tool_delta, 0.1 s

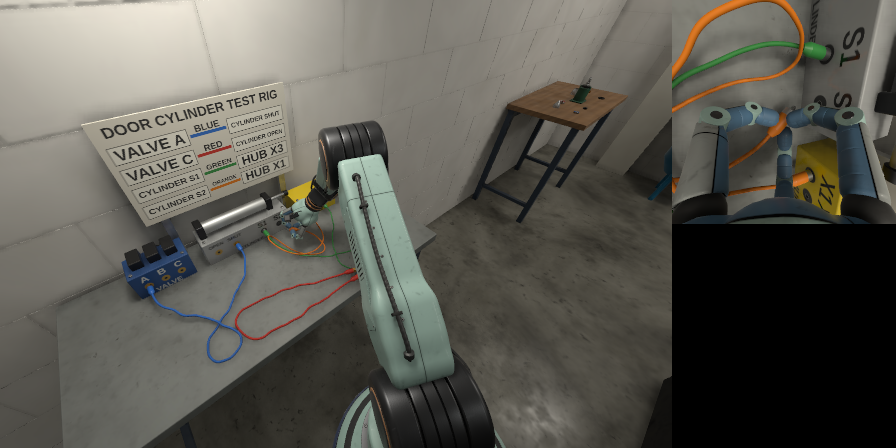R -158 665 693, -56 82 11, -23 -28 93, 12, tips 0 -15 132, 10 6 131, -13 8 132. Base. Camera 704, 0 68 73, 100 0 0

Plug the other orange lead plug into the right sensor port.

R500500500499500501488t500503498i500500500m503496497
